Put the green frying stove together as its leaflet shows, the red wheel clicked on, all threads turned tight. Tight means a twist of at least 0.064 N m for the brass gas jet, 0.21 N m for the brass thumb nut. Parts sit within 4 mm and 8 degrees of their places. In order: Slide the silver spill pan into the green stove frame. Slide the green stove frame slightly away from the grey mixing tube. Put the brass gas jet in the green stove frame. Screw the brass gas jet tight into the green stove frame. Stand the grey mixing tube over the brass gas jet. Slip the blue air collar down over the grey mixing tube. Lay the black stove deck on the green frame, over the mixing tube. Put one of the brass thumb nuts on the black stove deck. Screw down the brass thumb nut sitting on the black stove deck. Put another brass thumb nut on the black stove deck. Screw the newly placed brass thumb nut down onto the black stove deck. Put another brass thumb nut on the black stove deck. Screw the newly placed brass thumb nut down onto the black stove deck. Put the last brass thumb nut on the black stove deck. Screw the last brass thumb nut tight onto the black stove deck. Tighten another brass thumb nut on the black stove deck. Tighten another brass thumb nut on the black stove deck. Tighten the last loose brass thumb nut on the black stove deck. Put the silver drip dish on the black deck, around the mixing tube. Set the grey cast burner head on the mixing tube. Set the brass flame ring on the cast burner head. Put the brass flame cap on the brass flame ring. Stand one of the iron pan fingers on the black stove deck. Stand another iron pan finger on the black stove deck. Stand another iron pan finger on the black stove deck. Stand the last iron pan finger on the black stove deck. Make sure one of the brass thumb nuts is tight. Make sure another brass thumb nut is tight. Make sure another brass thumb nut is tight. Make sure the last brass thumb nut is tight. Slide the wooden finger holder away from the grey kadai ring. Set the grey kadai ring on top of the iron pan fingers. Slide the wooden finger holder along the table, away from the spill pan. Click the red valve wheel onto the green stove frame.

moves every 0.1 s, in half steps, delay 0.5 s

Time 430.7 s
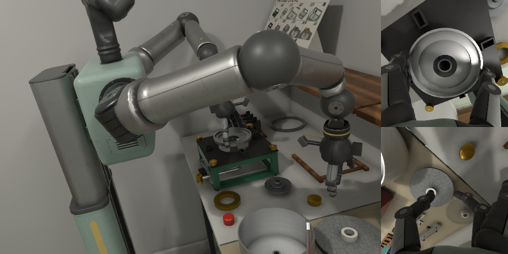C523 R579631420500600500556501583038t500471645i523602629m500527646r477600631e529530372 L521630512513599496467501406126t500580642i523427646m500423645r477427646e494529580

L500500500
L502500500
L500504500
L498506500
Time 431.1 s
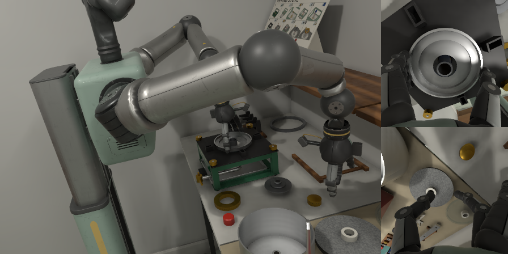C523 R579631420500600500556501583038t500471645i523602629m500527646r477600631e529530372 L521632512514599496467501406126t500580642i523427646m500423645r477427646e495530580

L498508500
L498508500
L498498500
hold
